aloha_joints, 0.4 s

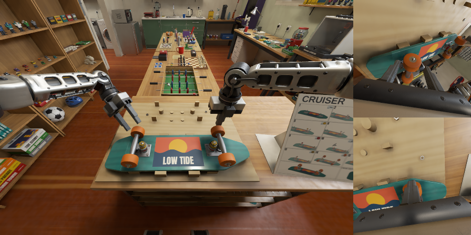R joints 98 41 -108 100 -86 77 57, 453 -178 107, 0 1 -100, 0 -100 -1, 0. L joints 89 40 -110 67 -37 88 5, 445 182 109, -48 -56 -67, -2 -77 64, 63. Torso joints 457. Base. Head 0 45. Camera 121 0 472, 71 0 -71, 0 -100 0
[1.561, 0.695, -1.923, 1.166, -0.638, 1.535, 0.092, 0.57, 1.715, 0.720, -1.877, 1.745, -1.495, 1.341, 0.998, 0.00, 0.457, 0.000, 0.000, 0.000, -0.002, 0.786]

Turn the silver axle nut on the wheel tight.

[1.560, 0.693, -1.923, 1.161, -0.638, 1.537, 0.090, 0.57, 1.698, 0.702, -1.881, 1.732, -1.506, 1.329, 1.006, 0.00, 0.457, 0.000, 0.000, 0.000, -0.004, 0.784]
